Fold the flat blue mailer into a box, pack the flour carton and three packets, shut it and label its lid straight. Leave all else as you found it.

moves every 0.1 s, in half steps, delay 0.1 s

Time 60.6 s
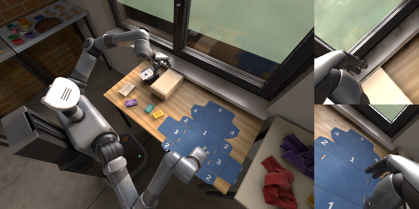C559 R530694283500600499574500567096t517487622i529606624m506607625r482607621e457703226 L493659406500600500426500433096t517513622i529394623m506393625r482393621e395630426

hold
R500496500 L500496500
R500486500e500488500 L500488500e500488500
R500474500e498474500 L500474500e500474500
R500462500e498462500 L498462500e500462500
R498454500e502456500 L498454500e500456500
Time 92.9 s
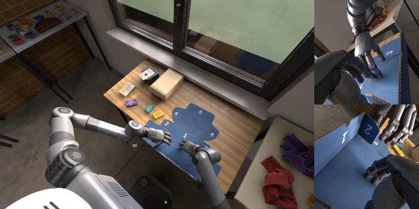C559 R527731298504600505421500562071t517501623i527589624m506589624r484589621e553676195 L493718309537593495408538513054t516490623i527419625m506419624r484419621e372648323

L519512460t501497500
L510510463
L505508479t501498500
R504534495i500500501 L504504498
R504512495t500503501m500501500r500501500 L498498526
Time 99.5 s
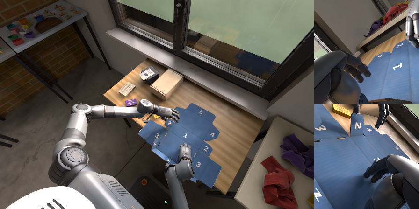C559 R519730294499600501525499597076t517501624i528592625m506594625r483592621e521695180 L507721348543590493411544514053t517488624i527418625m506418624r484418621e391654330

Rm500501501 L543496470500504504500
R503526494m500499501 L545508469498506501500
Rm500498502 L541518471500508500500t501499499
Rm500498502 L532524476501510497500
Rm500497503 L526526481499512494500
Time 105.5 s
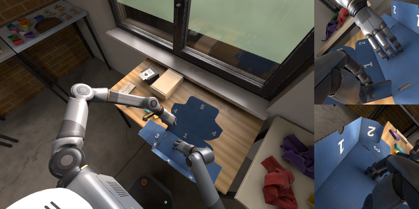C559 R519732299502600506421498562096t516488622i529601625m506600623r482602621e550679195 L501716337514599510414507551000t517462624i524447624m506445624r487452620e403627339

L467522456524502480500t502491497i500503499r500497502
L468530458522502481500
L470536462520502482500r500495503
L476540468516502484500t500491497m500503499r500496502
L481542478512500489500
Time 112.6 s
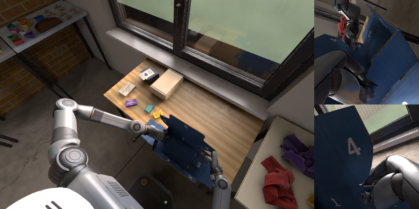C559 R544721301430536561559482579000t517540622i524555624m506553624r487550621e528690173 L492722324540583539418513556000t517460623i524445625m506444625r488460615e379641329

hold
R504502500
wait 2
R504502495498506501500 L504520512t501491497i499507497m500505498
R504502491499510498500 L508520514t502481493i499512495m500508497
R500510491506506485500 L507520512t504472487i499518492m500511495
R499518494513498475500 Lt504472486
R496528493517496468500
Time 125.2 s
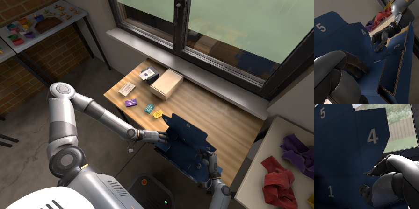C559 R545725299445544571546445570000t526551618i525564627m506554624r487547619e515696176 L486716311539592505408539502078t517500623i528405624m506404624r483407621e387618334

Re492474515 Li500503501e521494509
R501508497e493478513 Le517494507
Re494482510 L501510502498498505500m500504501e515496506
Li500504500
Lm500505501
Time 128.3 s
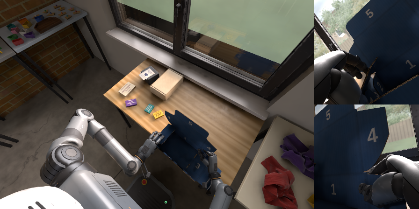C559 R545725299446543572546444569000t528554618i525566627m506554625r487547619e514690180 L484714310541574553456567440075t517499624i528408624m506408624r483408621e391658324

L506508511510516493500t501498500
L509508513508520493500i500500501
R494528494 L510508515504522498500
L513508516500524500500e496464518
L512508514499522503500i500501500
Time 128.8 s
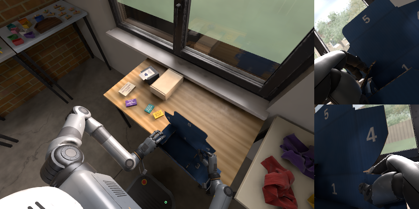C559 R545725298446543572546443568000t528555618i525567627m506555625r487547619e513690180 L486715312552570550450572452074t517498624i528407625m506408624r483408621e389654326

L508504511497514504500t500498500
Lt499499500
L504502503i500501500
hold
L504504503500502500500
L506506503495514507500
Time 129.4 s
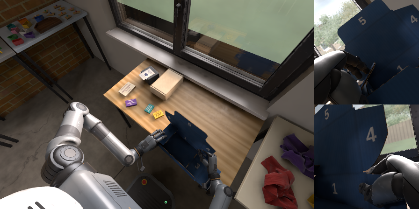C559 R545725298446543572546443568000t528555618i525567627m506555625r487547619e513690180 L487715313555571544445571456074t517498624i528408625m506408624r483408621e388648328

L511508503490528515500
L512510505488534520500i500501499
L512514505487532523500
L512516505488528527500
L514516504487526530500
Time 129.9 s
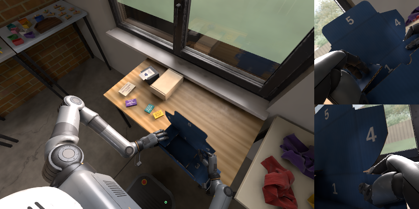C559 R545725298446543572546443568000t528555618i525567627m506555625r487547619e513690180 L489717313553581526427559465074t517498624i528408624m506408624r483408621e387637332

L514518504488526532500
L513518502489524531500
L508514502493516520500t499499500i500500501
L505510504496506509500r500504501
L502508504r500505501
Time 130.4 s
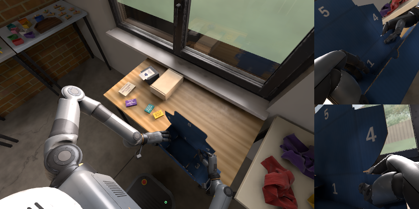C559 R545725298446543573546443568000t528555618i525567627m506555625r487547619e513690180 L491721312536593510410537478075t517499623i528408624m506408624r483405620e393626336

hold
L500508504496502502500r501506501
L489510504497520506500t499498500r501507500
L477512503498538508500e495460503
L476512506498546508500r501508500e504458503
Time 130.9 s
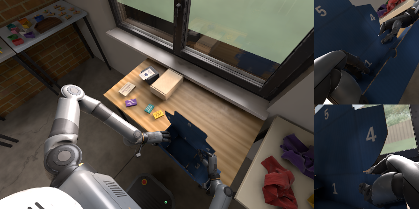C559 R545725298446543572546443568000t528555618i525567627m506555625r487547619e513690180 L490721312534594507408535483074t517499623i528409625m506408624r483405621e393624336

L481510511499546510500t500498500i500502500m500502500r500503501e511462503
L493510517499546514500t501495500i500501500e529468507
L508510523501546518500t501492500i500503500m500502500e544474510
L522508531503546519500t501493500i500503500m500502500r500501500
L528506535505544518500t500494500i500504500m500503500
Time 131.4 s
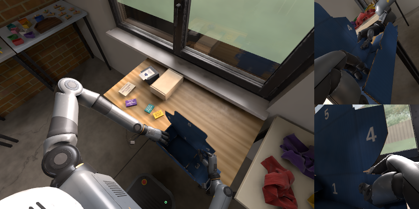C559 R544725298446543572546443568000t528555618i525567627m506555625r487547619e513690179 L487723314526596494407526524067t517493623i528410625m506409624r483407621e397615338

L531506531504544516500t500495500i500504500m500504500e536520508
L530506527504544511500t500496500i500504500m500505500r500501500e535526506
L522506520501532506500r500501500
L511506512501518502500t500496500i500504500m500505500
L507508508500510500500m500505500r500501500
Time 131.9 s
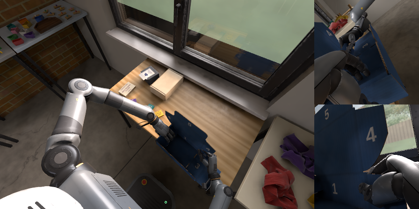C559 R545725298446543572546443568000t528555618i525567627m506555625r487547619e513690180 L493724321512599491421515559055t517486623i527415625m506413624r483407621e406620339

L507508510500508500500t500496500i500504500r500501500
L507508510500510500500t500497500i500504500m500504500r500501500
L507510508501510502500t500497500i500504500m500504500r500501500
L506516506507504510500t500497500i500504500m500504500r500501500
L503522505514500517500t500497500i500504500m500504500r500501500
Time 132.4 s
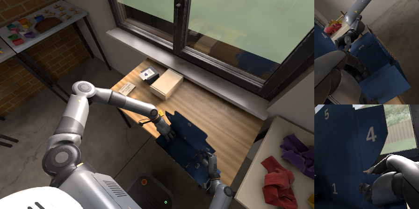C559 R545725298446543572546443568000t528555618i525567627m506555625r487547619e513690180 L494725323511599490427514567046t517481623i527419625m506418624r483409621e408624339

L500520504512500514500t500497500i500504500r500501500
L498516505t500497500i500504500m500503500r500501500
L496514505t500497499i500504499m500503499r500501500
L497512506501500502500t500497499i500504499m500504500r500501500
L497508506502500504500t500497499r500501500
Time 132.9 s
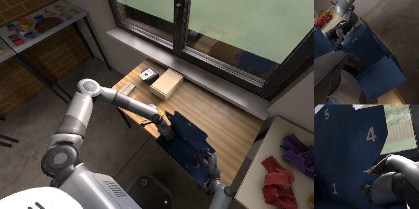C559 R545725298446543572546443568000t528555618i525567627m506555625r487547619e513690180 L493729324502600497427503568037t517477623i526424625m506423624r484410621e413621340

L498504505504500503500t500497500i500503500m500503500r500501500
L498502505504500503500t500496500i500504500m500503500r500502500
L497502506501500502500t500496500i500504500m500503500
L497500506493500495500t500495499i500505499m500504499r500502500e484512500
L497498506487500489500t500494499i500506499m500505499r500502500
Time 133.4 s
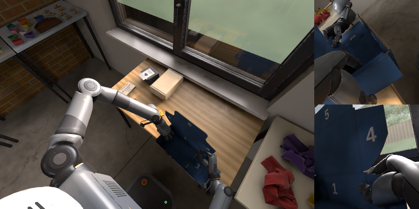C559 R545725298446543572546443568000t528555618i525567627m506555625r487547619e513690180 L492730325500600500426501568029t518472623i526427624m506426625r484412621e414620340

L498498508485500485500t500494498i499507499m500505499r500502500
L499500507487500484500t500494498i499507499m500505499r500502500
L498502505488500486500t500495498i499507499m500504499r500502500
L500500504488500486500t500495499m500504499r500502500
L500500504485500485500t501494499i499507499r500503500
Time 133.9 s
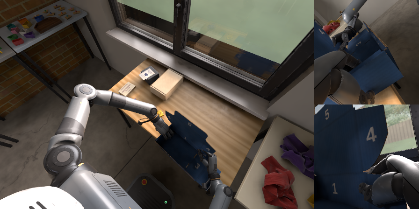C559 R545725298446543572546443568000t528555618i525567627m506555625r487547619e513690179 L492730325512599488428517567017t517465621i525432624m506431624r484415621e406629339

L500500504485500485500t501493498m500504499
L500500504488500486500t501491498i499508498m500505499r500503500e480536488
L500500504490500490500t501490497i499509497m500505499r500503500
L502502504493500492500t501489497i499509497m500505499r500503500e485526490
L504502503495500496500t501489496i499510497m500506498r500503500
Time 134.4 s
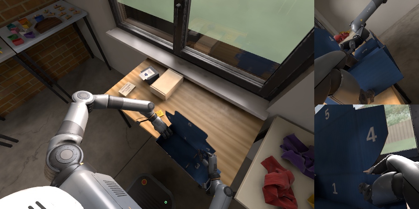C559 R545725298446543572546443568000t528555618i525567627m506555625r487547619e513690180 L491729326524594478431533564012t518462621i525434624m506433624r484419621e400637336

Lt501488496m500505499r500503500
Li499509498m500505499r500503500
Lt502487495r500503500
Lt502484493i499510497m500505498r500504500
L503502501499500498500t502487495i499508498m500504499
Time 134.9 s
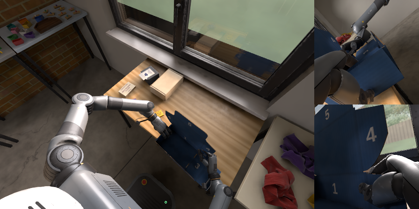C559 R545725298446543572546443568000t528555618i525567627m506555625r487547619e513690180 L491729326526594476431535564010t517462621i525437624m506435624r485423621e399639335

L503502501495500496500t502486495i499509497r500503500e492516493
L503502501493500495500t502483494i499511497m500505499r500504499e490524490
L501502502494500494500t502484494i499510497
Li499509497r500503500
Lt503481492i499510497m500505498r500502500
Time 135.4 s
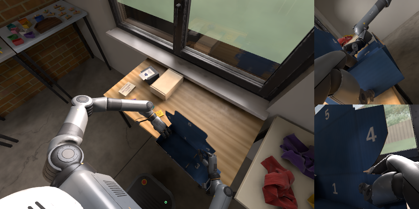C559 R545725298446543572546443568000t528555618i525567627m506555625r487547619e513690180 L491729326528593475432538563009t517463621i525437624m506436624r485429620e398642334

Lt503478490i499512496r500503500
Lt503476489i499513496m500506497r500503500
Lr500503500
Lr500503500
hold
L503502501496500497500r500503500
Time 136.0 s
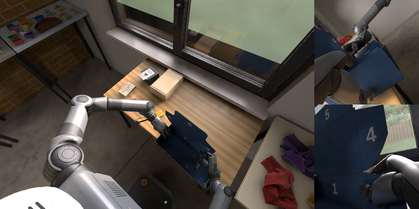C559 R545725298446543572546443568000t528555618i525567627m506555625r487547619e513690180 L491729326527593475432537563008t517462621i525438623m506437624r486433620e398642334

L504502500502500504500
L504502500508502511500
L506500499512502514500t504478490i499511496r500503499
L508500498511500512500t504477489i499513496m500507498r500503499
L508500498507500508500
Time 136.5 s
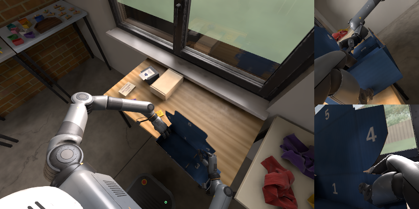C559 R544725298446543572546443568000t528555618i525567627m506555625r487547619e513690180 L491730326520596481429527565004t517460620i525440623m506438623r486436620e399637336

Lt504477489
Lt504476489
Lt504475489i499512496
Lt504475488m500506498
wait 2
L504510503490504490500t503479490i499510496m500505498r500501500
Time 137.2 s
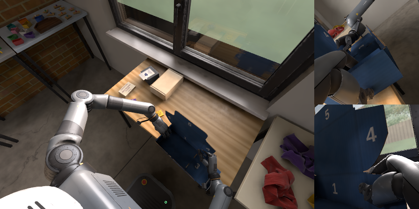C559 R544725298446543572546443568000t528555618i525567627m506555625r487547619e513690180 L491729326516597484428523566004t517460621i525441624m506439623r486437620e400635336

L502518504481508478500t503482492i499509497m500504499
L504524503484504484500t503484493i499508497
L503530501t502485494i500508498m500503500e502540487
L503536501t501486495i499509497m500504499
L503542501t501487496i499509498
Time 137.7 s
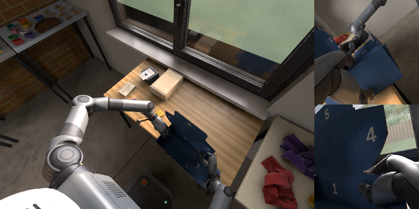C559 R544725298446543573546443568000t528555618i525567627m506555625r487547619e513690180 L491730326524594477433533566005t518461621i525439623m506440624r486438620e399642334

Lm500503498
L501538502i499508498
hold
Lt501486496
R496526497t495509495i498478493m500493496 L499532503t501490497i500505499m500501500
R499516498t498503499i499492499m500497499 L501518502t500496499i500502500
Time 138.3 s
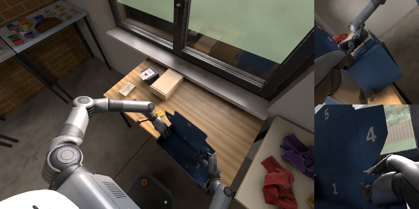C559 R544725298446543573546443568000t528555618i525567627m506555625r487547619e513690180 L492731326524594477433533566006t517463622i525440623m506441623r486438620e399643334

R500508500t500499500i500501500m500501500r500501500 L504504503t500500499i500499500m500499500r500499500
R500506500t500499500m500501500r500502500 L504500503t500501500i500499500m500499500r500498500
R501504497496502502500t499500500i500499500m500499500r500501500 Lt500501500i500498500m500498500r500497500
R508494489492516514500t499500500i500499500m500499500 L505500497501500502500t500501500i500498500m500497500r500497500
R516488480485532526500t499497500i500502499m500502499r500503500 L506498494507500508500t500506500i501494500m500493500r499494500
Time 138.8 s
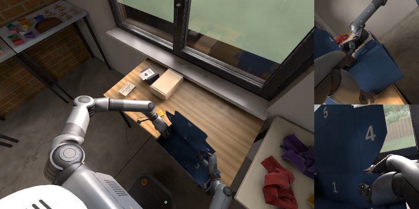C559 R545726298446544572549446569000t529553618i526570627m506557626r487548619e513690178 L492731326524594476433534566011t517466622i525437624m506439623r486435620e399643334

R518484479482536530500t495484503i501505498m500512500r499514501 L506498494509500509500t500515501i501486501m500487501r499489501
R517486481485534526500t491472504i501508498m500520500r498527503 L503498494509500509500t500519501i502478500m500482501r499487501
R512486484487528523500t490466503i501510498m500514498r498527500e525472450 L503498496509500509500t500521501i502477500m500481501r499486501
R507488487492522518500t493474502i501510499m500514499r499516500e479494477 L504498498506500506500t500515501i501487500m500486500r499487500
R505486493494518515500t497486501i501505500m500507499r499509499e432516505 L503500496505498504500t500509500i500496500m500492500
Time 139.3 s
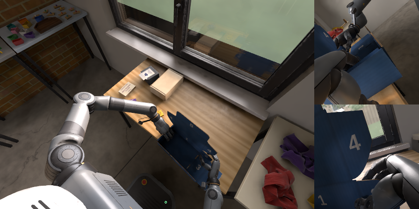C559 R550722293458544579577471557038t519522623i526578625m506574624r485575621e515684163 L493730325516597484430523568056t517488623i527413624m506417625r484419621e401639336

R503490494494518515500i500501500e409524525 L503500496505498504500t500504500
R505492493492518514500t499499500e410520531 L501498497506500506500r500498500
R515492485488514507500e434512525 L504498498507500508500
R527488474482508496500e461506512 L504498495510500510500
R536488465476498481500t500499500e494498494 L508496493511500512500
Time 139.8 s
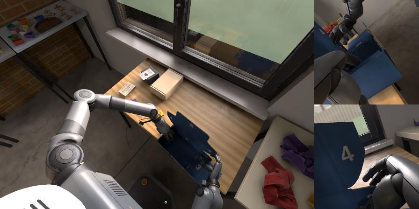C559 R553719290466548581587484547051t517513623i527581625m506581624r484581621e496688168 L494730325510599489429515568066t517494623i527411624m506412624r484412621e403635337

R540488460471488468500e534490475 L508496493511498512500
R539494463472478461500e568480458 L508496493513498511500e527468508
R530502472476468461500e591470453 L505496493513500511500e529466507
R523508483483462464500 L506496494511500512500
R517512489485458467500 L508498493511498512500
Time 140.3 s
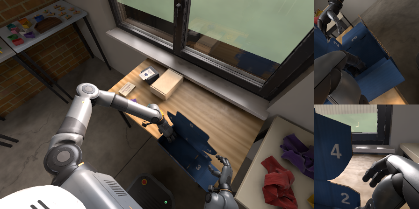C559 R562719280473575561570472566052t517512623i527581625m506581624r484581621e506685161 L495728323499600500427499569066t517494623i527411624m506412624r484412621e409627339

R512512493485458467500 L504506495510498510500
R511514494485458467500e602440490 L501520497
R509514495486456469500e592442502 L500528500
R510514497486456469500e579448512 L498530501
R505516502486458469500e562460518 L497528504i500500501
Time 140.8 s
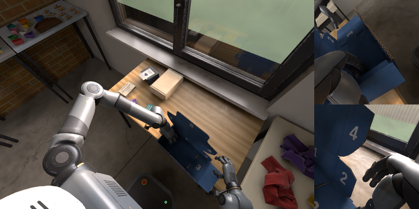C559 R565723277478589539528467590052t517512623i527581625m506581624r484581621e535670156 L497731322494600505427492568065t517494623i527412624m506414624r484412621e415625339

R501518506486460471500e546476525
R490518519490468478500 L496528505m500496501
R472514536 Lm500496501
R453510526499502503500 Lm500495502
R439506492503516510500 Li500497501
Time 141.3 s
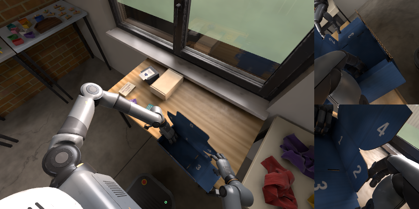C559 R562727281487595527498472596052t517512623i527581625m506581624r484581621e545665162 L497731322496600503427495568063t517494623i527414624m506415624r484412621e414627339

R430504472500524509500 Lm500494502
R426498477493526504500
R426496494485526494500 Li500496500m500493501
R432494512480526488500i500498500 Lm500492501
R443494522481526485500 Li500495500
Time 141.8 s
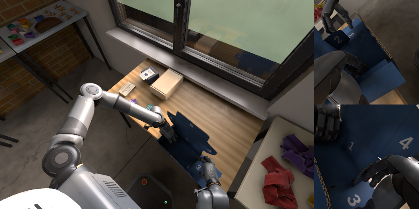C559 R543726277492597524520478596052t517512623i527581625m506581624r484581621e522677156 L497731322496600503427495568063t517494623i527414625m506415624r484412621e414627339

R461496524486522487500 Lm500491501
R472498524489518492500
R476500522490516494500 Li500496500
R473502530493520495500i500501500 Li500495500m500491501
R471504543495528496500e442522557
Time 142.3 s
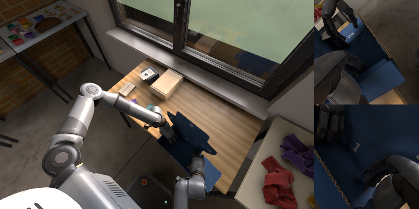C559 R534725282505599513537486592051t517512623i527580625m506581624r484581621e501687166 L497731322496600503427495568064t517494623i527413625m506414624r484412621e414627339

R477504554497532499500e463518561 Lm500490501
R487504555498532501500e487516560 Lm500490502
R495504541500526500500e500510546
R500504521
R511498483500488500500 Lm500490502
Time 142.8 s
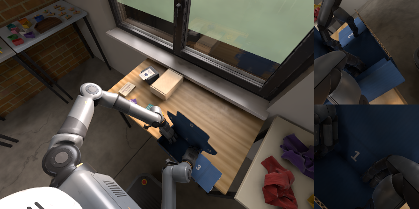C559 R529725293509599511560486579052t517512623i527580625m506580624r484581621e493692180 L496731322497600504427495568065t517494623i527412625m506413624r484412621e414627339

R525490432500462500500m500501500
R541476403502452504500m500501501
R552458399509456509500
R532444417517458507500e591406373
R490440435523456501500 Lm500489502
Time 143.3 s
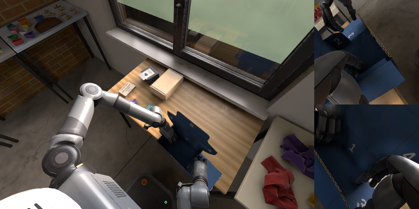C559 R537718273502598517531483593052t517512623i527581625m506582625r484581621e507683158 L496731322497600504427495568065t517494623i527412625m506413624r484412621e414627339

R454450450526454493500m500500499
R438470461527458490500
R445514478519468492500 Lm500488502
R468570499510484497500
R499580528503490501500
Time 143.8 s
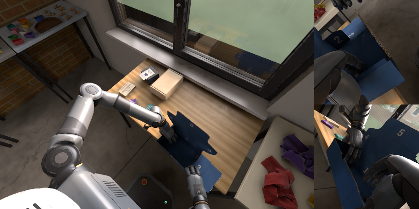C559 R524713263499593537495463593052t517512623i527581625m506581624r484581621e518659136 L496731322497600504427495568065t517494623i527412625m506413624r484412621e414627339

R533540557501482502500 Lm500488502
R545528566494476501500 Lm500488502
R537502576496474500500
R513494566497476499500
R496494564500484500500t499503500 Lm500487502
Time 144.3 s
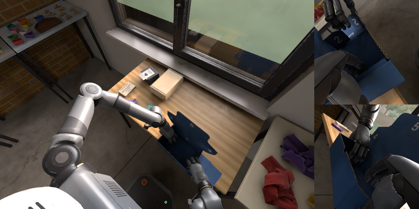C559 R529720277492593536478463590055t517510623i527581625m506582624r484581621e540660151 L496731322497600504427495568065t517494623i527412625m506412624r484412621e413627339

R481498561500492500500
R466504555498496501500t500505500
R458506543
R454508529t501504500
R457508517t501503500 Lm500487502
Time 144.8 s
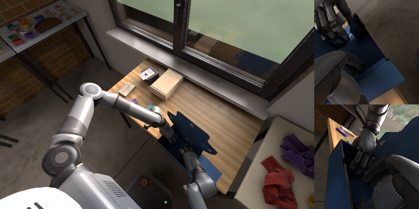C559 R520720291490593535472463589052t516513623i527581625m506582624r484581621e544668165 L496731322497600504427495568065t517494623i527412625m506412624r484412621e413627339

R464506508
R477504503
R489504501 Lm500486502
R512486498t502500500e502494492
R544452492t503499500
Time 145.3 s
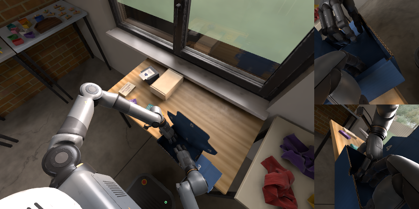C559 R513720292490593535472463589050t515515623i527581625m506582624r484581621e537674166 L496731322497600504427495568065t517494623i527412625m506412624r484412621e414627339

R570436473
R578444451
R574460430503506501500t500499500
R562476416509512500500t499499500 Li500497500
R543494411513520500500
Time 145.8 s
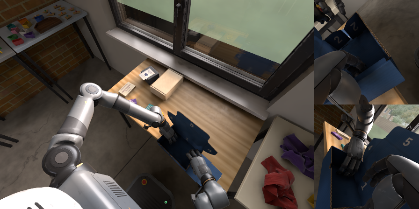C559 R530706279491592538475461589051t518513623i527581625m506582624r484581621e548654155 L496731322497600504427495568066t517494623i527412625m506412624r484412621e413627339

R525512411518526499500
R513524411522530499500 Lm500486502
R511532403526536497500
R513540395526540497500t500497500i500503500m500502500r500503500e337500431
R515558401524538498500t500491500i501508500m500508500r499509500e360504460
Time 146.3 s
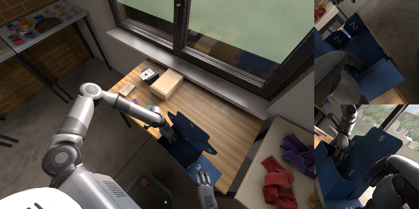C559 R536709254504582556498444583052t517513623i527581625m506582624r484581621e523647131 L496731322497600504427495568066t517494623i527412625m506412624r484412621e413627339

R514576413524534498500t500486500i501514500m500513500r499514500 Li500498500
R517592427521532497500t500483500i501513500m500517500r499514500
R516594441518528499500i501512500r499510500
R510560467509516500500t500493500r499507500
Rm500502500 Lm500485502
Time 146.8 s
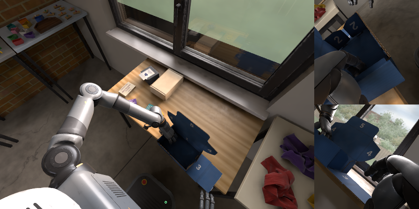C559 R539729234523569568518428567089t517494623i528599625m506600624r483598621e497652127 L496731322497600504427495568066t517494623i527412625m506412624r484412621e414627339

hold
hold
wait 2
R505502504
Li500499499
hold
